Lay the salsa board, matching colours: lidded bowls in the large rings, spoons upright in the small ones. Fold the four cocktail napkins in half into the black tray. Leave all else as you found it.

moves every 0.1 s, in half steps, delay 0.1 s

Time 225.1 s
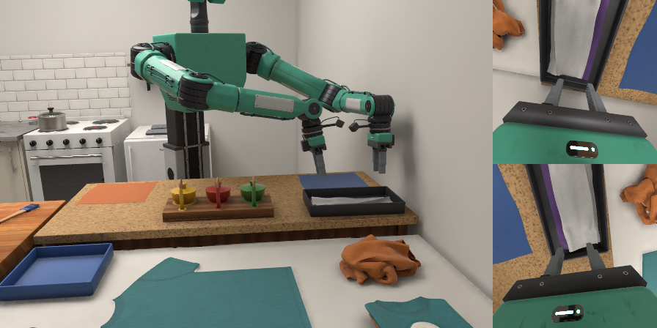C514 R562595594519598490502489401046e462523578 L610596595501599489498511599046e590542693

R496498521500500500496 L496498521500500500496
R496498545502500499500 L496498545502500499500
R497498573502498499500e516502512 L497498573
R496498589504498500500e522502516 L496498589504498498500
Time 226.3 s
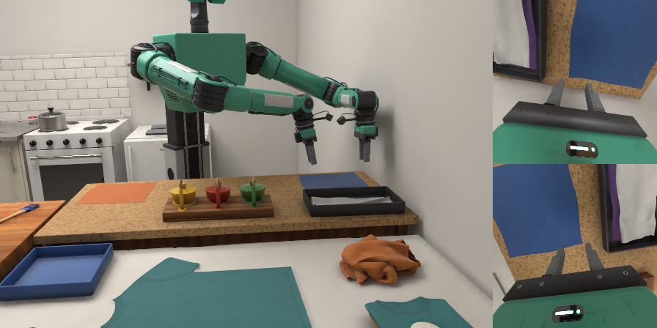C514 R561595640520598496503495400042e475526589 L609596641502600495497505600042e600541739

R495498594506498499500 L494498596504498498500e501474581
R495500594 L494500595504498498500e498470580
R495510592504500498500 L495508592504500500500e495468577
R493520593 L495518594504500500500e492466576
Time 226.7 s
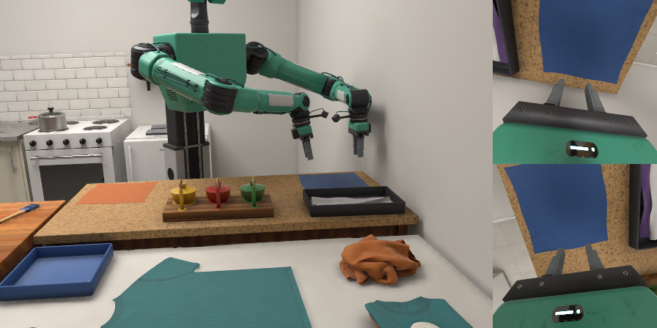C514 R560596660520598499504498400042e482529598 L608596661503600498496502600042e600534757

R494534586502500499500 L495534588e490468568
R495544579 L496544580502500499500
R497550567 L498550569
R496548556 L496548556
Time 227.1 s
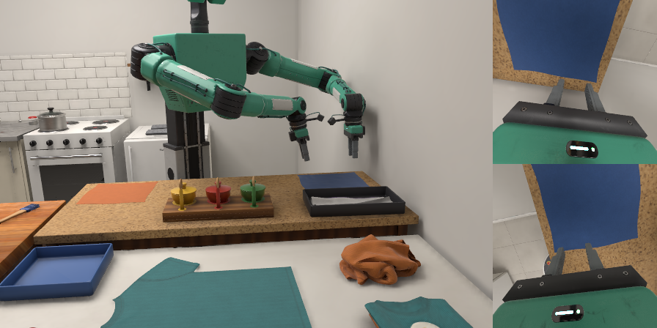C514 R560604677521598500504499400042e487536609 L608604679504600500496500600042e598528771

R496540545 L495540544
R497528532 L497526532
R497514517 L497512519
hold
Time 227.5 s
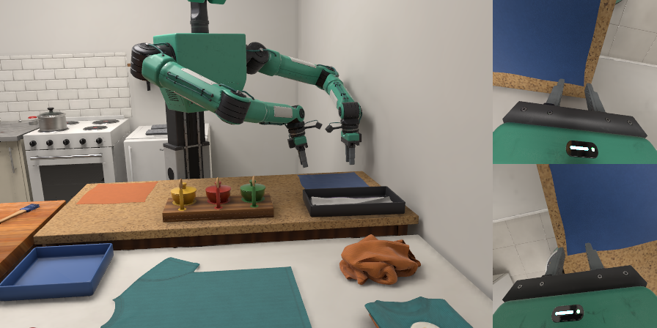C514 R560611686521598500504499400042e489540615 L608612688503600500496500600042e596525775

hold
L497498499
hold
L498498501
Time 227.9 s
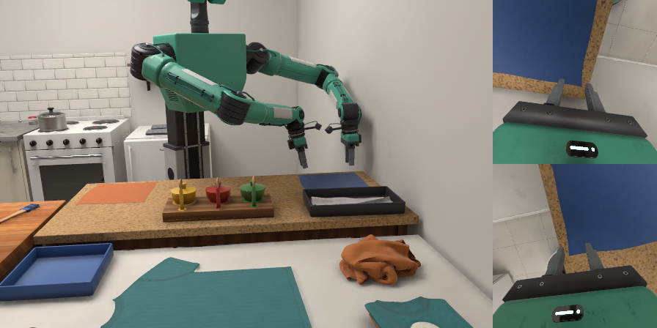C514 R560612686521598500504500400042e489540615 L608612688503600500496500600042e596525775

R498504501 L498502501
R498516501e501518502 L498516501e501520497
R496532500e501534502 L497532499e501538497
R497540499e500544500 L497540499e501546497
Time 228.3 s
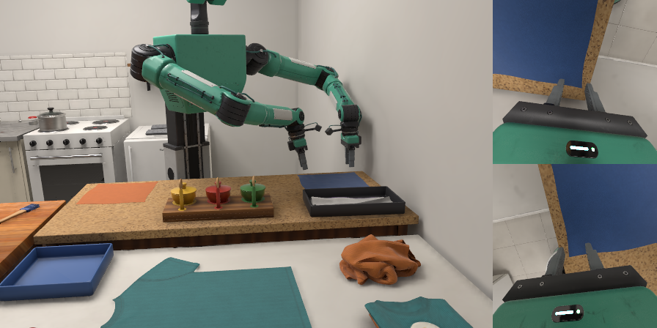C514 R560615686521598500504500400042e489544615 L608616688503600500496500600042e596529775

R497536499e501538502 L498534501e499540498
R498524501e501526502 L496522502e499528498
R496508502
hold
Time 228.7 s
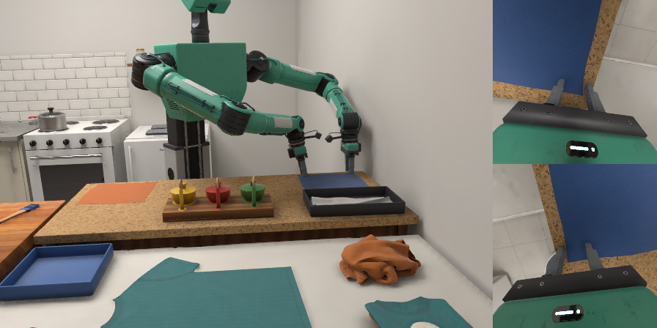C514 R560621686521598500504500400042e489549615 L608622688503600500496500600042e596535775

hold
hold
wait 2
R498500501 L498500501
R498504501 L498504501
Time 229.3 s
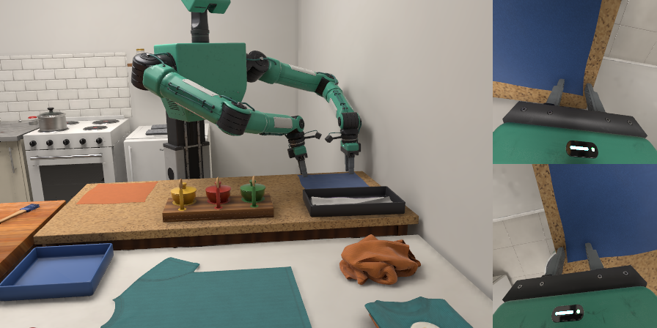C514 R560621686521598500504500400042e489549615 L608622688503600500496500600042e596535775

R498504501 L498506501
R498504501 L497504499
L497504499
L497504499
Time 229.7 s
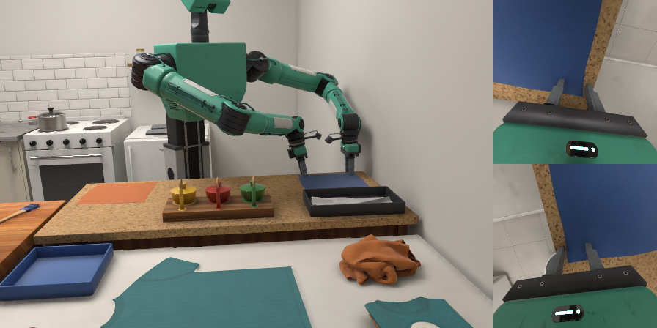C514 R560621686521598500504499400042e489549616 L608623688503600500496500600042e596535774

L498506501
hold
hold
L498504501
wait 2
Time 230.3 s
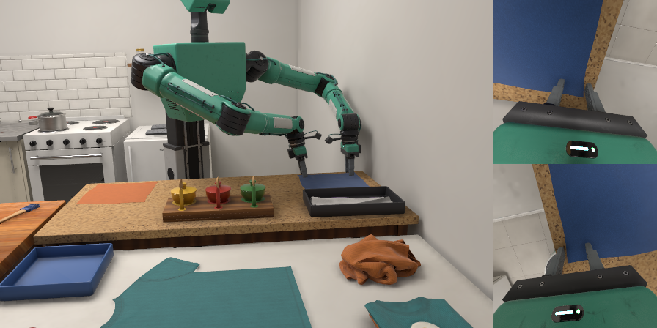C514 R560621686521598500504499400042e489549616 L608623688503600499496501600042e596535775

R498504501502498499492 L498504501502500499492
hold
L497504503502500499492
R499504503501500502492
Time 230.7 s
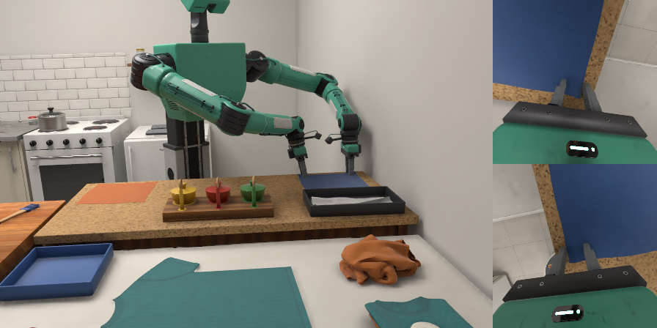C514 R560621686521598500505499400034e489549615 L608623687504600500496501600027e596536774

L498504505502498499492
R497504503502500499492
L498506505503500501492
R497504503502500499492
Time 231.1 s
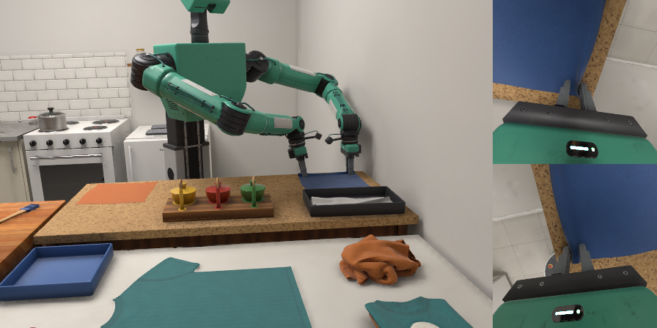C514 R560621685521598500505499400019e489549615 L608623687503600499496501600012e596536774

L496504506502500499495
R498504505503500501495
L498504505502500499497
R497504503502500499497 L497506503
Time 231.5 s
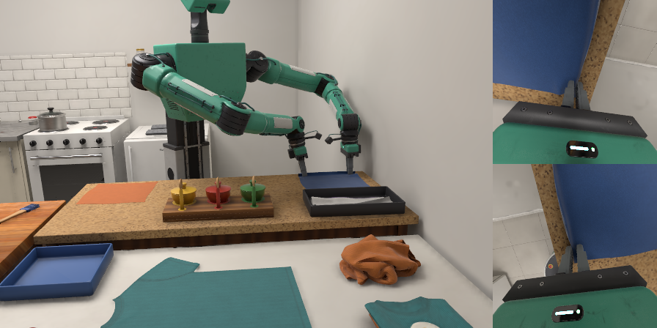C514 R560621686521598500505499400009e489549616 L608623688504600500496500600002e596535775

R497504503
R497504503500500500497 L498504501500500500500
hold
R497504503503500501497
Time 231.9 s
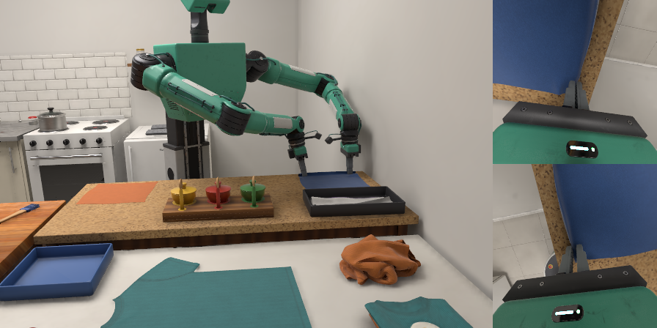C514 R560621686521598500505499400008e489549616 L608623688503600500496500600002e596535775

hold
hold
hold
hold
hold
hold
R497506503
hold
R497504503
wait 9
R498498501500500500500
hold
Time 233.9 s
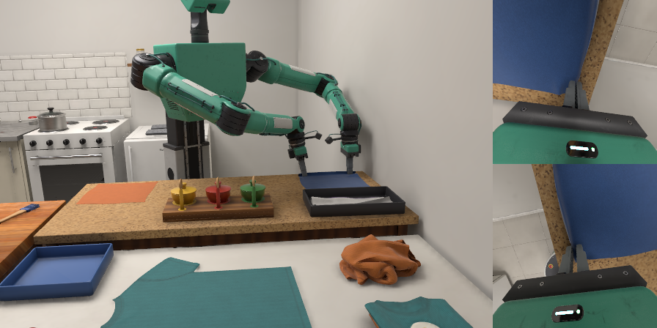C514 R560621686521598500505499400008e489549616 L608623688503600500496500600002e596536774

hold
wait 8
R499500498
hold
hold
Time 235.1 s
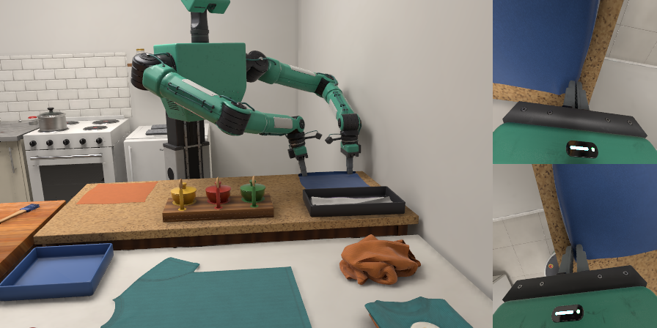C514 R560621686521598501505500400008e489549615 L608623688503600500496500600002e596536774

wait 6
R498494501 L498494501
R496486502 L498484501
R496474500502500499500 L497470499
R495464498 L497460497
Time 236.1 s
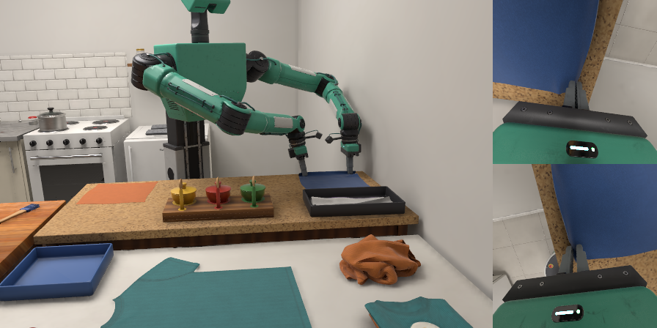C514 R560620686521598501505500400008e489548614 L608621688503600500496500600002e596534775

R496460495 L498458495
R498460495 L497458493
R499462492 L498460490
R499462487 L499462487
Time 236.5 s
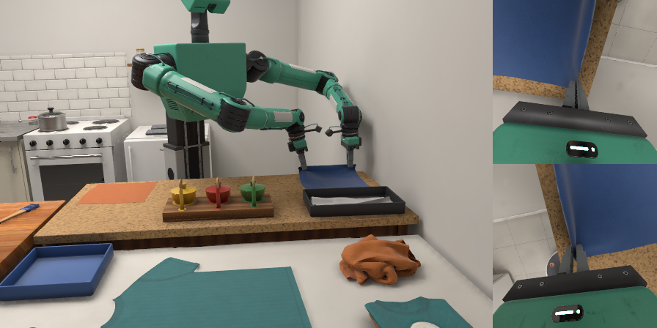C514 R560612684521598501505500400008e489544612 L608613687504600500496500600002e597532775

R499466487 L499464487
R498468490 L498466490
R497476493 L497472493
R498482495 L496480495
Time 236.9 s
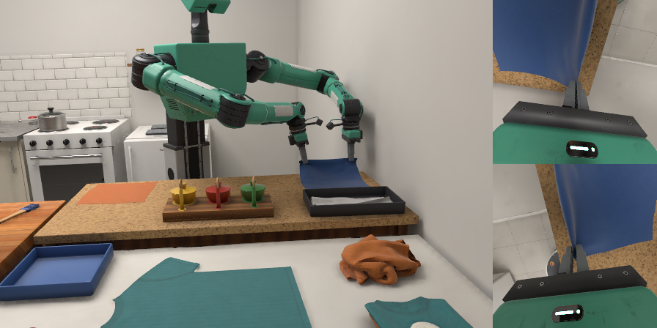C514 R560605682521598501505500400008e489541609 L608606684504600500496500600002e597531774

L497490497
hold
hold
hold
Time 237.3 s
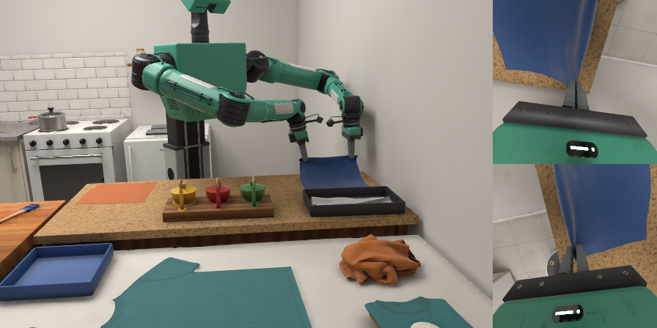C514 R560604681521598501505500400008e489540609 L608605683503600500496500600002e597531774

R496482495 L498482495
R497462488 L497462488
R498442481497500499500 L496442482
R497434477 L497432477
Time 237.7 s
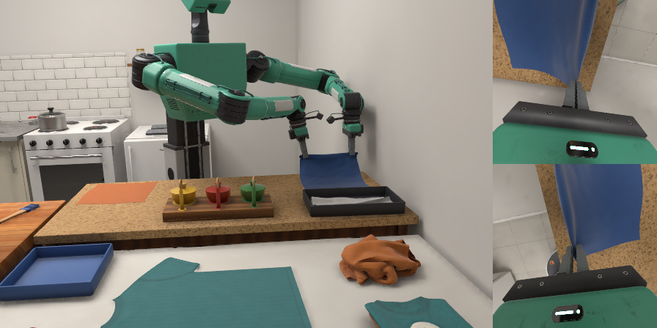C514 R560597679521598501505500400008e489537607 L608598681504600500495500600002e598531773

R498426477 L497426477497500499500
R498426475498502501500 L498426477
R497426477 L497428477
R497426477496500500500 L498426475498500501500
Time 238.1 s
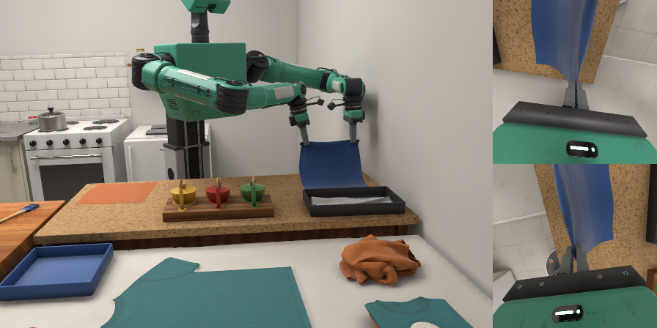C514 R560582674521598499504499400008e488528603 L608583676504600499495502600002e600530769

R498426475 L498426475
R498426475 L498426475497500499500
R497428473498500501500 L495428474
R498428470 L496428471497500499500e514496461
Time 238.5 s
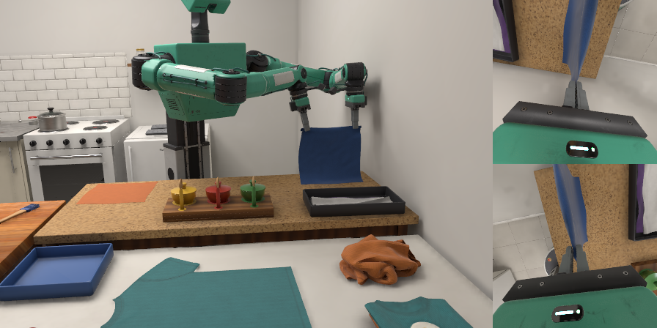C514 R560567669521598498505497400008e488520599 L608568671504600497495503600002e602530763

R499434463497502499500 L496434462
R497442453496502500500 L497442453498502501500
R497454443 L498454440498502501500e517496434
R497466434498500501500 L498466431e518480431
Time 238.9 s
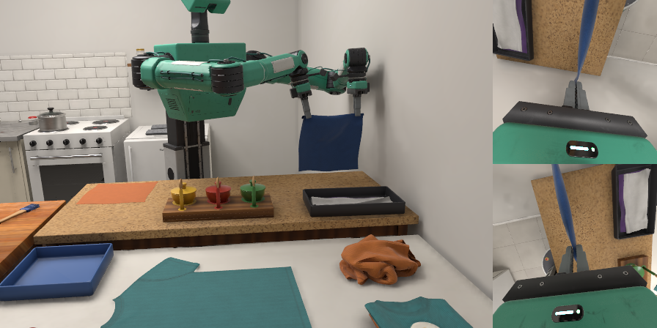C514 R560555659521598495504494400008e484513594 L608556661503600495496505600002e605530751

R499480428498500501500 L498480426497500499500e514480433
R498488426 L497488425e509496431
R498494426498502501500 L497494425496502502500e504504426
R498498426 L497498425e503496429
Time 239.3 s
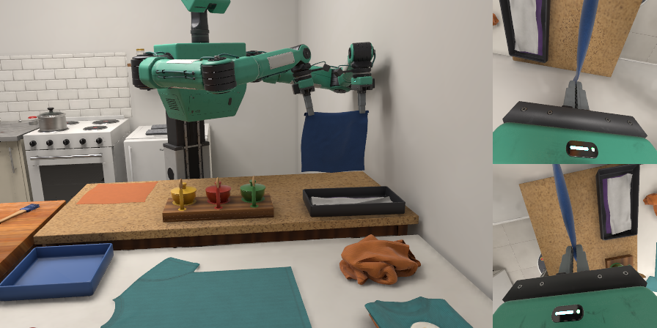C514 R561553644521598494503493400008e478511588 L608554645503600494496506600002e607527736

R498498426497502499500 L499498424497502499500e502484431
R496498427 L499496424497502499500e499488428
R496498427498502501500 L497496425
R498498426 L497498425
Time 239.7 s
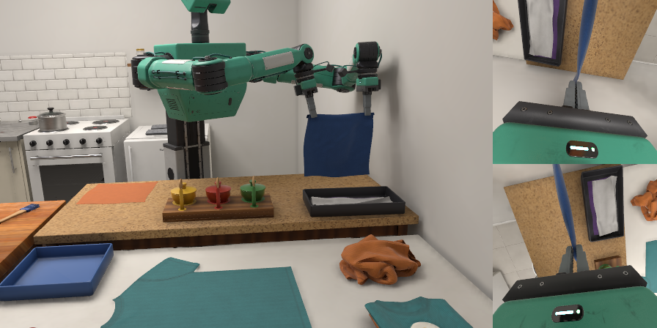C514 R561553628520598493502492400008e472511582 L609554629502600493498507600002e607525722

R497500425498500501500 L497502425497500499500
R498504426497500499500 L498504426
R499506433 L499506433
R498506440 L498506440
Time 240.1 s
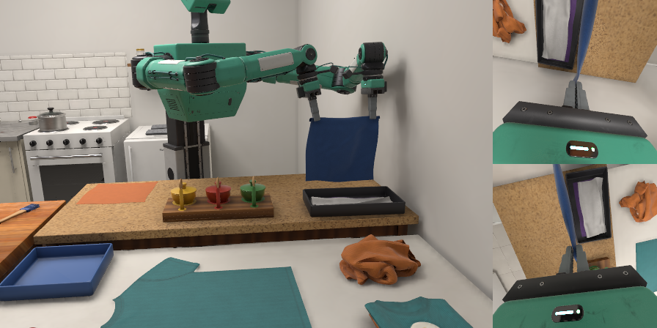C514 R561554613520598492502491400008e466511577 L609555613502600493498507600002e604525707

R497506453 L497506453
R496504467 L496504467
R497502484 L497500484498500501500
hold
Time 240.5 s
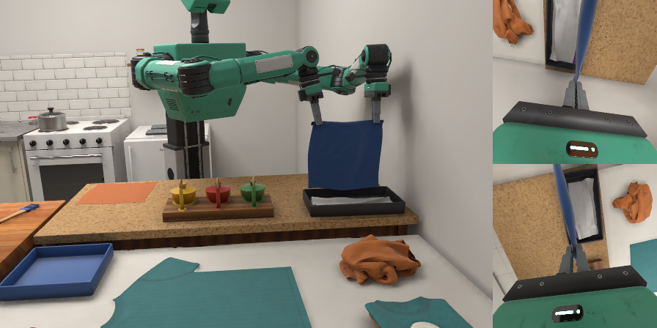C514 R561555605520598492502491400008e463512576 L609557606502600492498508600002e602525700

hold
hold
hold
hold
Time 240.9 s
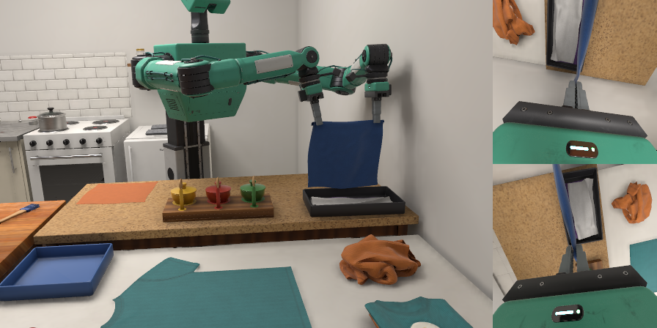C514 R561555605520598492502491400008e463512576 L609556606502600492498508600002e602525700

R496496500
L496496500
hold
R496498502
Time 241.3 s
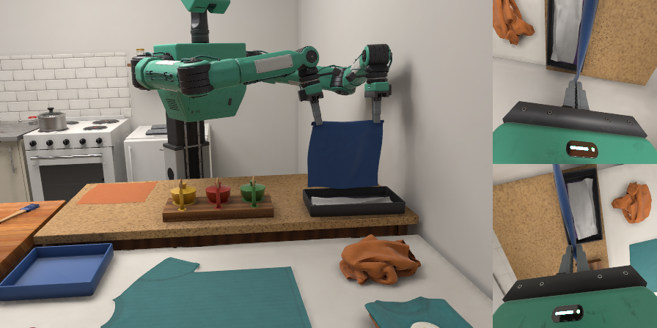C514 R561555605520598492502491400008e463512576 L609556606502600492498508600002e602525700

hold
hold
hold
hold
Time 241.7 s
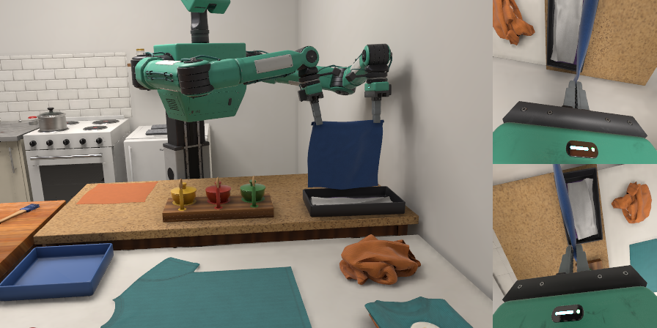C514 R561555605520598492502491400008e463512576 L609556606502600492498508600002e602525700

hold
hold
hold
hold
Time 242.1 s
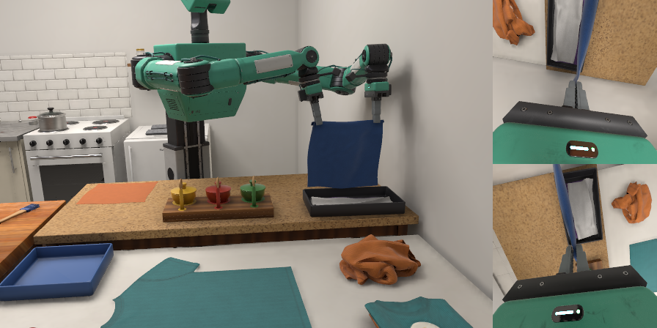C514 R561555605520598492502491400008e463512576 L609556606502600492498508600002e602525700

hold
hold
hold
hold
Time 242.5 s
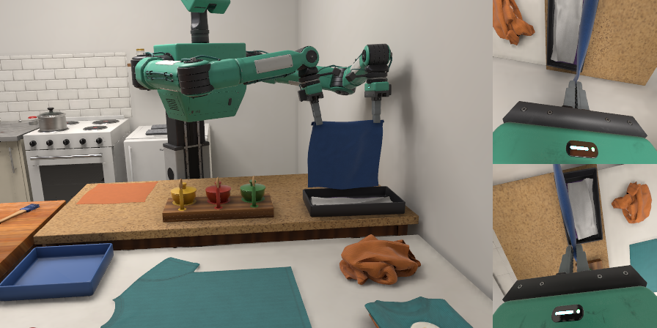C514 R561555605520598492502491400008e463512576 L609556606502600492498508600002e602525700

hold
hold
hold
hold
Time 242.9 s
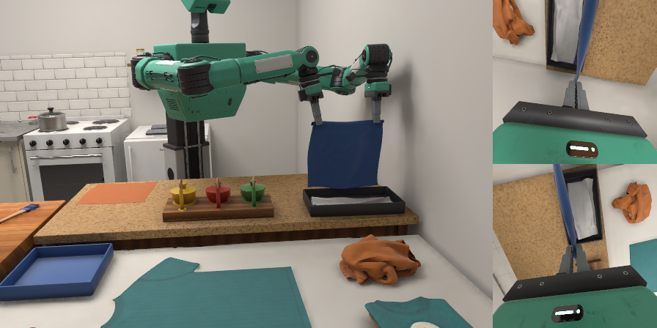C514 R561555605520598492502491400008e463512576 L609556606502600492498508600002e602525700

R496508502 L496508502
R497520503 L497520503
R497534503 L498532505
R497540503 L498540505
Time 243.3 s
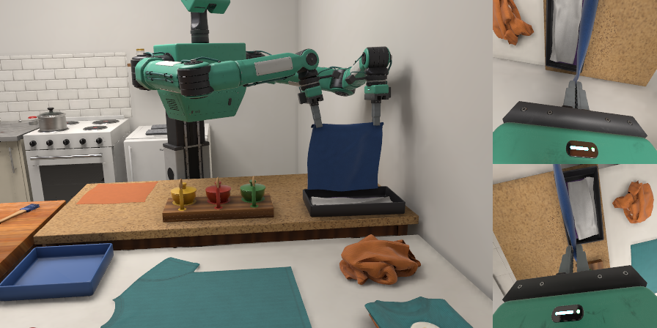C514 R561559605520598492502491400008e463514576 L609560606502600492498508600002e602527701

R497544499 L498544501497500499500e498518505
R498544495498500501500 L498542496e497514503
R497538484 L497536484497500499500
R497534473497500499500 L497532473496500500500
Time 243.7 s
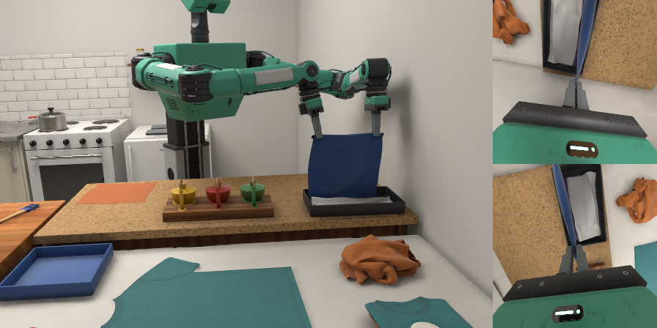C514 R562568604520598491502490401008e463518576 L609570605502600491498509600002e601531702

R497530464496500500500 L497528464
R496530462496500500500 L497528464495500498500
R497528464496500500500 L498528466495500498500
R497528464496500500500 L498528466
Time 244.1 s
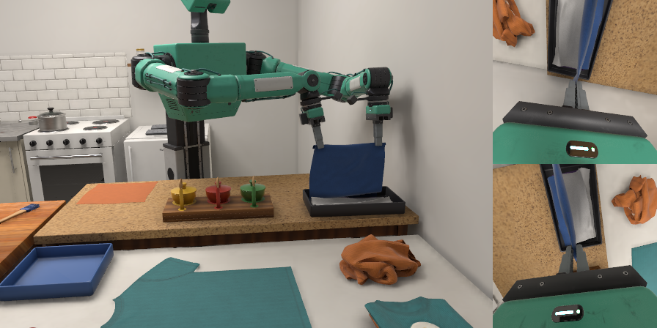C514 R562575596520597488502488401008e461521575 L609576598502599488498512599002e599534697

R498528466496500500500 L497526464496500500500
R497530464496500500500 L497526464494500501500
R497528464495500498500 L497528464493500499500
R497528464 L497528464
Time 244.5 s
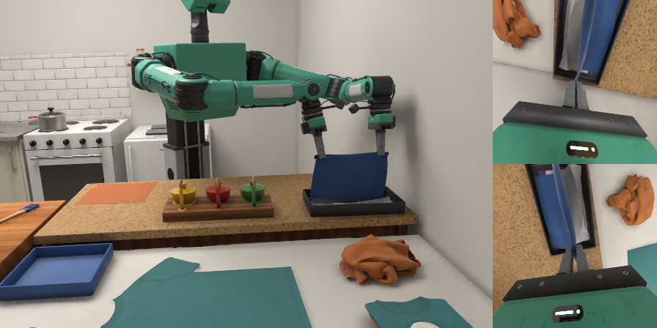C514 R562582589520597485502484401008e460524575 L610583590502599484498516599002e596536691

R497528464496500500500 L497528464496500500500
R497528464496500500500 L497528464496500500500
R497528464496500500500 L498528466495500498500
R496528467496500500500 L499528468495500498500
